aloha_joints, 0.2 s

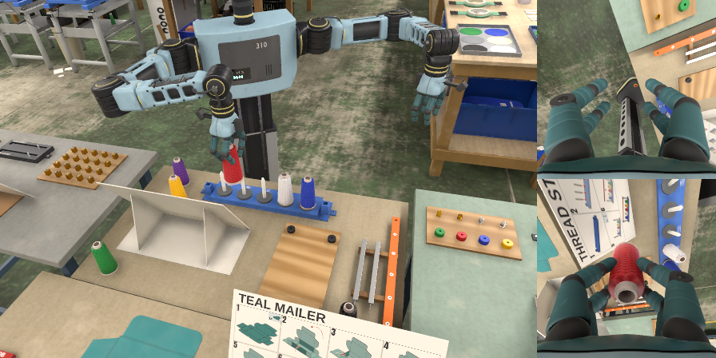R joints 89 43 -79 114 93 -100 -67, 417 -128 351, 1 0 -100, -75 66 -1, 24, tips 19 -20 130, 19 20 131, -19 18 130, -19 -18 130. L joints 80 90 -70 102 -88 100 -39, 399 475 353, 0 0 -100, 62 -78 0, 48, tips 19 32 131, 19 -32 131, -19 -32 131, -19 32 131. Torso joints 830. Base. Camera 1283 -170 968, -76 13 -64, 22 97 -7
[1.390, 1.573, -1.218, 1.786, -1.535, 1.738, -0.686, 0.43, 0.019, 0.032, 0.131, 0.019, -0.032, 0.131, -0.019, -0.032, 0.131, -0.019, 0.032, 0.131, 1.554, 0.753, -1.380, 1.994, 1.621, -1.738, -1.176, 0.21, 0.019, -0.020, 0.130, 0.019, 0.020, 0.131, -0.019, 0.018, 0.130, -0.019, -0.018, 0.130, 0.830, 0.000, 0.000, 0.000]

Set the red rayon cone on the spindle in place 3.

[1.390, 1.573, -1.218, 1.786, -1.535, 1.737, -0.687, 0.43, 0.018, 0.033, 0.131, 0.019, -0.032, 0.131, -0.019, -0.032, 0.131, -0.019, 0.032, 0.131, 1.499, 0.684, -1.417, 2.134, 1.578, -1.695, -1.172, 0.08, 0.019, -0.002, 0.123, 0.019, -0.008, 0.118, -0.019, -0.008, 0.118, -0.019, 0.008, 0.118, 0.830, 0.000, 0.000, 0.000]
